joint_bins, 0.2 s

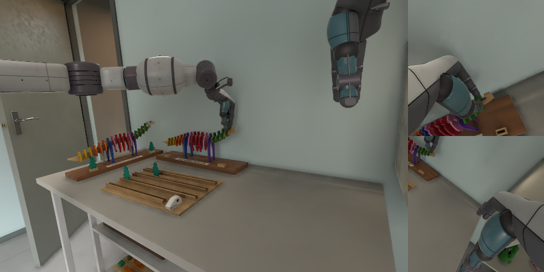R joints 44 139 -41 116 -32 21 155, 517 -620 327, 0 0 -100, 100 0 0, 119, tips 21 -14 152, 30 130 154, 6 130 155. L joints 120 -1 -90 57 55 -69 63, 954 -203 203, 4 0 -100, -100 2 -4, 1, tips 21 -42 153, 24 -71 155, 9 -56 79. Torso joints 388. Base. Camera 91 -601 338, 84 51 -18, 51 -86 -6

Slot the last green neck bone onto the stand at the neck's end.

128 128 128 128 128 128 128 255 128 128 128 128 128 128 128 128 128 127 127 128 127 127 129 128 1 128 128 128 128 128 128 128 128 128 128 128 128 128
